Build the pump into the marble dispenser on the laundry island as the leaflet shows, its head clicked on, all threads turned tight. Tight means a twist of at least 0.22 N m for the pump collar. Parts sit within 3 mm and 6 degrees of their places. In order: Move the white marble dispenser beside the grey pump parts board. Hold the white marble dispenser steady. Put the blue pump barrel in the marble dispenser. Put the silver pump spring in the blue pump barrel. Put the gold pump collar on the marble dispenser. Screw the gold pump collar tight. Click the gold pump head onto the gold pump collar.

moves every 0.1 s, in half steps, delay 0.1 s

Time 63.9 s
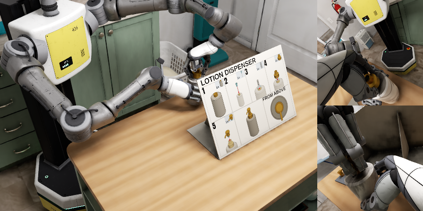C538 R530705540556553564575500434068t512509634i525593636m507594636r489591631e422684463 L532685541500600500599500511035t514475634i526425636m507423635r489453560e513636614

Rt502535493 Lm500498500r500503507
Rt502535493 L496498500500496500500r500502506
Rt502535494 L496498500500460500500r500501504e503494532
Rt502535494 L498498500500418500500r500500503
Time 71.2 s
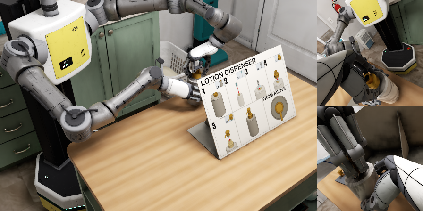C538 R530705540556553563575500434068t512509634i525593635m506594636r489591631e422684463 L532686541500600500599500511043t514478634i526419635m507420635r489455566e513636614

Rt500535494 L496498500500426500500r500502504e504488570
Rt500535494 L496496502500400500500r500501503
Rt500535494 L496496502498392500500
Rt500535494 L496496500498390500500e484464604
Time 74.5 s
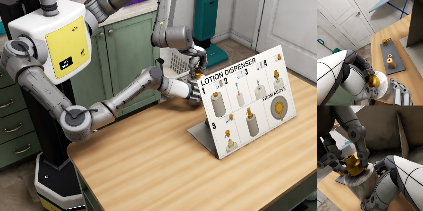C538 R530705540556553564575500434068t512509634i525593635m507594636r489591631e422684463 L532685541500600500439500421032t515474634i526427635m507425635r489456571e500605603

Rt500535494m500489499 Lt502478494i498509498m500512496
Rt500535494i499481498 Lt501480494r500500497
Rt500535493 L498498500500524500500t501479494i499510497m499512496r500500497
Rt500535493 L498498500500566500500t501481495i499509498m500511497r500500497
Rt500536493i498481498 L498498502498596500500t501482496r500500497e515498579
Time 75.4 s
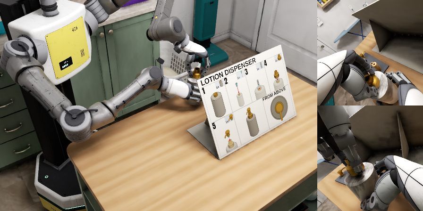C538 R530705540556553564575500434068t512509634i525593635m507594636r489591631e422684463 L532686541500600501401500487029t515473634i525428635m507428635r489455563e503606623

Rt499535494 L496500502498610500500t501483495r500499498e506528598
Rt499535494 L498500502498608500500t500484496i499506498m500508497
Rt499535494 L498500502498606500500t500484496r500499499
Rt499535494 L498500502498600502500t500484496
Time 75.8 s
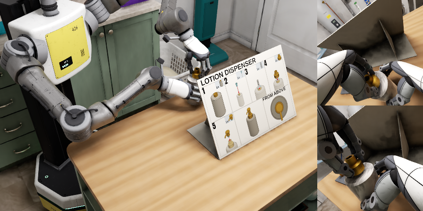C538 R530705540556553563575500434068t512509634i525593635m507594636r489591631e422684463 L531686541500600501421499561029t515472634i526428635m507427635r489454561e504610643

Rt499535494 L500500502498590502500t500482495i499508498m500510497
Rt499535494 L500500500498582500500t500481495i499510498
Rt499535494 L500500500498580500500t500480494m500511496e526560498
Rt499535494 L500500500500584502500t500480494e539598491
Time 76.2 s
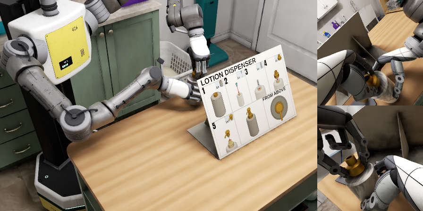C538 R530705540556553563575500434068t512509634i525593635m507594636r489591631e422684463 L531686541501600501476499597029t515472634i526427635m506427635r489454560e503612648

Rt499535494 L500500502500592502500t500481495i499508498m500510497
Rt499535494 L500500500500600502500t500482496
Rt499535494 L498500498500608502500t500483496m500510497
Rt499535494 L498500498500610502500t499485496m500510497
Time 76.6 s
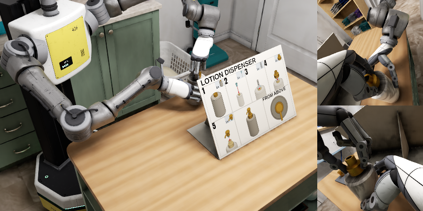C538 R530705540556553563575500434068t512509634i525593635m507594636r489591631e422684463 L532686541501600500540499592029t515472634i526427635m507427636r489454560e510629644

Rt499535494 L498500498502610502500t499486496i499507498m500509497e514538376
Rt499535494 L498500498504610502500t499487497m500508497e501520367
Rt499535494 L496500498504598502500t499488497e492508380
Rt499535494 L496500498502558502500t499487497m500509497
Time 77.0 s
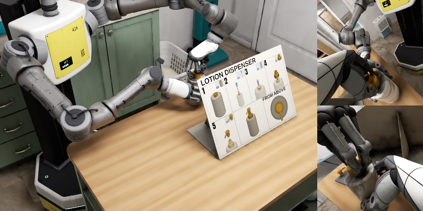C538 R531705540556553563575500434068t512509634i525593635m507594636r489591631e422684463 L532686541501600499593500536029t515472634i526427635m507426636r489454560e514636622

Rt499535494 L496500500502520500500t499486496
Rt499535494 Lt499485496
Rt499535494 Lt499484496i498508498m500509497
Rt499535494 L498500500502500500500t499489498i499505499m500506498
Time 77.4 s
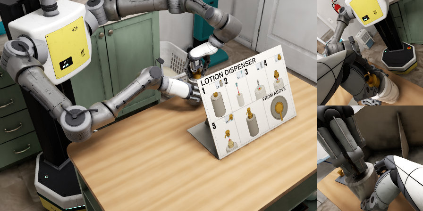C538 R530705540556553563575500434068t512509634i525593635m507594636r489591631e422684463 L532686541500600499599500511029t515472634i526427635m507427635r489454560e513636614

Rt499535494 Lt500498500i500501500m500502500
Rt499535494 Lt500501500i501500500m500499500
Rt499535494 Li500499500
Rt499535494 Lt500501500m500499500
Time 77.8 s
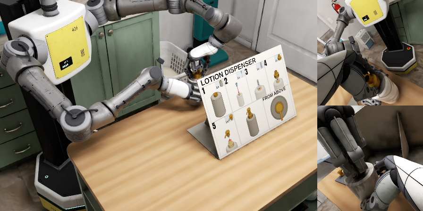C538 R530705540556553564575500434068t512509634i525593635m507594636r489591631e422684463 L532686541500600500599500511032t515474634i527426635m507425636r489454560e513636614

Rt499535494 L496498500t500501500i500499500m500499500
Rt499535494 Lt499504500i500496500m500497500
Rt499535494 Lt499505500i500494500m500494500r500502504
Rt499535494 Lt499503500i499496500m500496500r500503507
Rt499535494 Lr500503507
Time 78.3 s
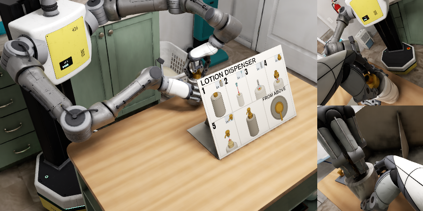C538 R530705540556553563575500434068t512509634i525593635m507594636r489591631e422684463 L532686541500600500599500511039t514477634i527422635m507421636r489454561e513636614

Rt499535494 L496498498500488500500r500501506
Rt499535494 L496498498500448500500r500500504e504494544
Rt499535494 L496498502500410500500
Rt499535494 L498496504498394500500e499480606
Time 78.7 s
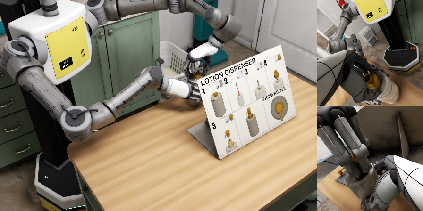C538 R531705540556553564575500434068t512509634i525593635m507594636r489591631e422684463 L532686541500600500597500526042t514478634i526420635m507419636r489457570e513636618

Rt499535494 L496498502498390500500r500500501
Rt499535494 L496496500498390500500e482460596
Rt499535494 L496496500498394498500
Rt499535494 L496496500496400498500e473444558
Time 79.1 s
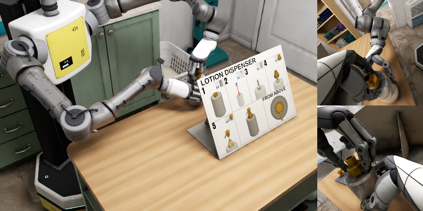C538 R531705540556553564575500434068t512509634i525593635m507594636r489591631e422684463 L532686541500600502550499586042t514478634i526420635m507419636r489457571e511629640

Rt499535494 L494498498496408498500e471434535
Rt499535494 L494496498496414498500
Rt499535494 L494496498498418498500e480454504
Rt499535494 L492498501498418500500e487470493
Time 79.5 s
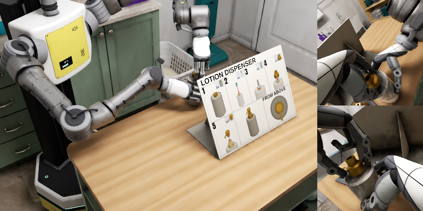C538 R530705540556553564575500434068t512509634i525593635m507594636r489591631e422684463 L532686541500600501485499599042t514478634i526420635m507419636r489457571e505616649

Rt499535494 L494500498498410498500e496484480
Rt499535494 L496498498500402498500
Rt499535494 L498498496500396498500
Rt499535494 L498498496500392498500e505482415
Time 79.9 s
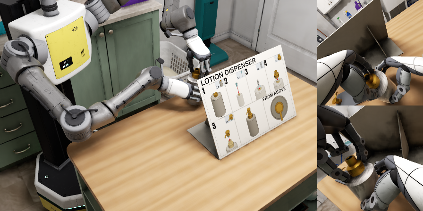C538 R530705540556553563575500434068t512509634i525593635m507594636r489591631e422684463 L531686541499600500428499570042t514478634i526420635m507419636r489457571e503611646

Rt499535494 L496498496500390498500
Rt499535494 L496496498502390498500e494476384
Rt499535494 L498496498504390498500
Rt499535494 L498496498504390498500e484488379
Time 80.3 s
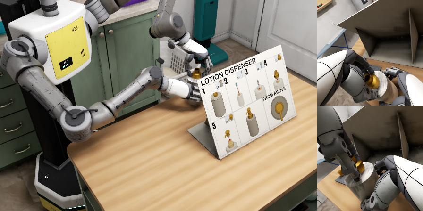C538 R530705540556553564575500434068t512509634i525593635m507594636r489591631e422684463 L532686541499600498400499499042t514478634i526420635m507419636r489457571e504607628

Rt499535494 L496498498504390500500
Rt499535494 L496496500504396500500
Rt499535494 L494496500504430500500
Rt499535494
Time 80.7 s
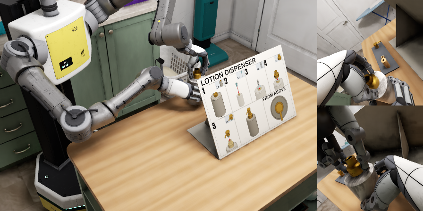C538 R530705540556553564575500434068t512509634i525593635m507594636r489591631e422684463 L532686541500600498429499429042t514478634i526420635m507419636r489457571e501606607

Rt499535494 L496498500
Rt499535494
Rt499535494
Rt499535494
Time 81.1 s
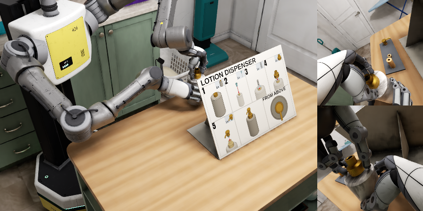C538 R530705540556553564575500434068t512509634i525593635m507594636r489591631e422684463 L531686541500600500439500421042t514478634i526420635m507419636r489457571e501607604

Rt499535494 Lt500497500i500503500m500504500
Rt499535494 Lt501494500i500507500m500507500
Rt499535494 Lt501491500i500509500m500510500
Rt499535494r501495500 Lt502490500i500507500m500506499
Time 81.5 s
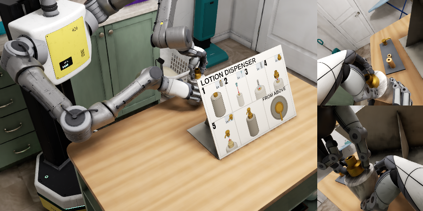C538 R530705540556553564575500434068t512509634i525593635m507594636r489591631e422684463 L532686541500600500439500421034t514474634i526425635m507425636r489457571e501607604

Rt499535494 Lt500496499i500502499m500503498
Rt499535494 L498498500500498500500t501484495i499507497m499508496r500499498
Rt499535494 Lt503473490i498513495m499514494r500500497
Rt499535494 Lt503469489i498515496m499516494r500500497
Rt499535494 L498496500500520498500t503469489i498515496r500500497
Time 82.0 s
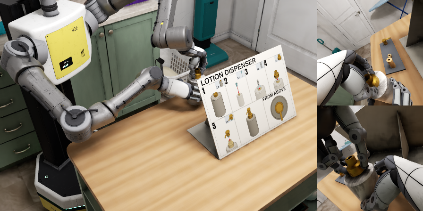C538 R530705540556553564575500434068t512509634i525593635m507594636r490591632e422684463 L532686541500600500439500421029t515472634i526427635m507426635r489456569e501607604

Rt499535494 L498496500500562498500t503469489r500500497e508492544
Rt499535494 L498496502500596500500t503469489r500500497
Rt499535494 L498498504500610500500t503469489r500499497
Rt499535494 L498498502498612500500t503469489i498515496r500499497e517514605
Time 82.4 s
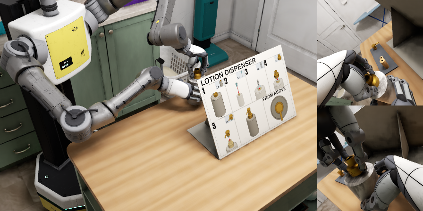C538 R530705540556553564575500434068t512509634i525593635m507594636r490591632e422684463 L531686541500600500414500449029t515472634i526427635m506427635r489457566e502605612

Rt499535494 L498498502498612500500t503469489r500499497
Rt499535494 L498498502498612500500t503469489r500499497
Rt499535494r500495500 L498496502498612500500t503469489e504528600
Rt499535494 L498496500498610500500t503469489r500499499
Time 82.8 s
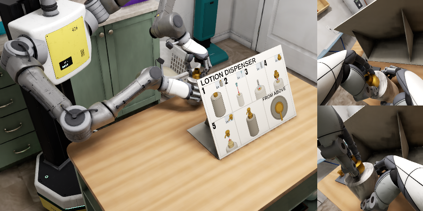C538 R530705540556553564575500434068t512509634i525593635m507594636r490591632e422684463 L531686541500600501404499527028t515472634i526428635m506427635r489455562e504609634

Rt499535494 L498496500498606500500t502469489r500499499
Rt499535494 L498498502498600500500t502469489e495506537
Rt499535494 L498498502498590500500t502469489
Rt499535494 L500496500498584500500t502469489i497516495e508518499
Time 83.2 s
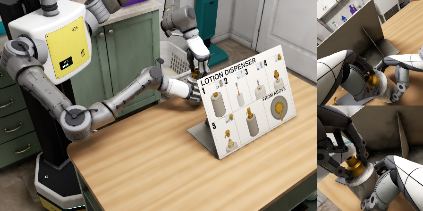C538 R530705540556553563575500434068t512509634i525593635m507594636r489591632e422684463 L531687541500600501449499586028t515472634i526427635m506427635r489454560e503612648

Rt499535494 L500496498498582502500t502469489e528564496
Rt499535494 L500496500500588502500t502469489e541600487
Rt499535494 L500496500500596502500t502469489
Rt499535494 L498496500500604502500t502469489
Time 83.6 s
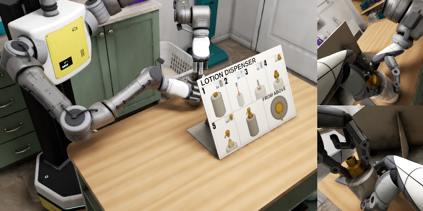C538 R530705540556553563575500434068t512509634i525593635m507594636r489591632e422684463 L532687541501600501508499600028t515472634i526427635m506427635r489454560e507622648

Rt499535494 L496496498500606502500t502469489
Rt499535494 L496496498500590502500t502469489
Rt499535494 L498496498500570502500t502469489
Rt500535494 L498496498500560502500t502470489e506516423
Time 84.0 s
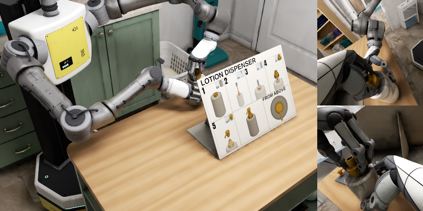C538 R531705540556553563575500434068t512509634i525593635m507594636r490591632e422684463 L532687541501600500571500571028t515472634i526427635m506427635r489454560e513634635

Rt500535494 L496496498502552500500t501470489
Rt500535494 L496496498502534500500t501470489
Rt500535494 Lt501471490
Rt500535494 Lt501471490i498518495
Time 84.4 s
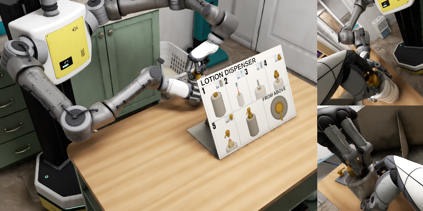C538 R531705540557553563574500433068t512509634i525593635m506594636r489590632e422684463 L532687541500600499590500543028t515471634i525426635m505428635r489454560e514637624

Rt500535494 Lt501471490
Rt500535494i499482499 Lt500479494i499513497m501510497
Rt500535494 Lt500494499i500504499m500503499
Rt499535494 Lt500501500i499500500m500499500
Rt500535494 Li499499500
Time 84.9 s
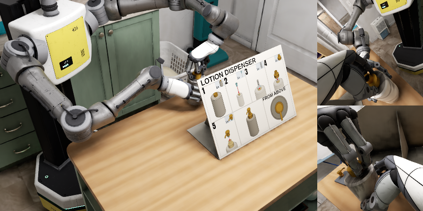C538 R530705540557553563574500433068t512509634i525593635m506594636r489590632e422684463 L532686541500600500591500542029t515472634i526426636m505428635r489454560e514637624

Rt500535494i498481498 Li500499500m500499500
Rt500536494 Lt500500499i500499500m500499500
Rt500536494 Lt500502500i500497500m500497500
Rt500536494 Lt499506500i500494500m501493500r500501504
Rt500536494 Li500495500m501495500r500501506
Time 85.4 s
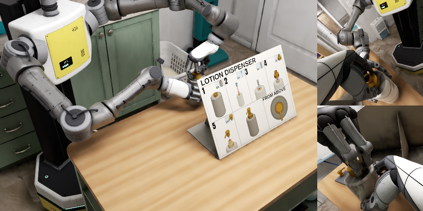C538 R530705540556553563575500434068t512509634i525593635m507594636r489590632e422684463 L532686541500600500591500541034t515474634i525424636m505425636r489454560e514637623

Rt500536493 Li500498500r500501506
Rt500536493 L496490500t500501501i500501500r500501506
Rt500536493 L498460500r500501505
Rt500536494 L502434502500496500500t500499500m501500500r500501504
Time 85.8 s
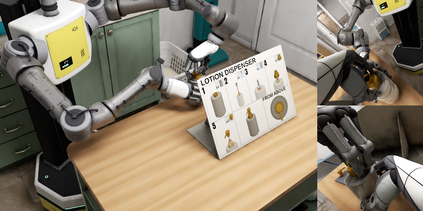C538 R530705540556553563575500434068t512509634i525593635m507594636r489590632e422684463 L532686541500600500591500541044t514479634i525419636m506420636r489455567e514637623

Rt500536494 L511436507500486500500
Rt500536493 L519460512500474500500
Rt500536493 L523480514500466500500e498486522
Rt500536493 L527490516500462500500e498488526
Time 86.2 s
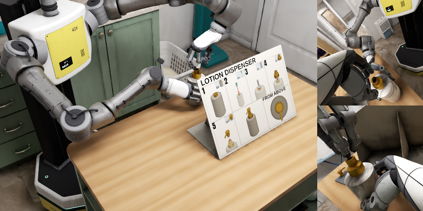C538 R530705540556553563575500434068t512509634i525593635m507594636r489590632e422684463 L534675543500600500587500550042t514478634i525420636m507420636r489456571e513632625

Rt500536494 L528494518500462500500
Rt500536494 L530496518500460500500
Rt500536494 L530498518500460498500
Rt500536494 L530500518500462498500
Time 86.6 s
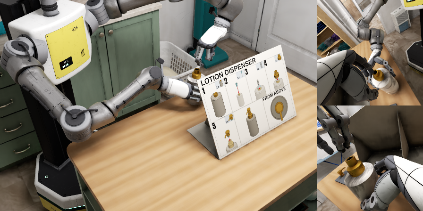C538 R530705540556553563575500434068t512509634i525593635m507594636r489590632e422684463 L541674546499600500570500572042t514478634i525420636m507420636r489456571e512630633

Rt500536493 L530498518500462500500
Rt500536493 L532498517500460500500e494492527
Rt500536493r500495499 L532498517500460498500
Rt500536493 L530498518498462498500
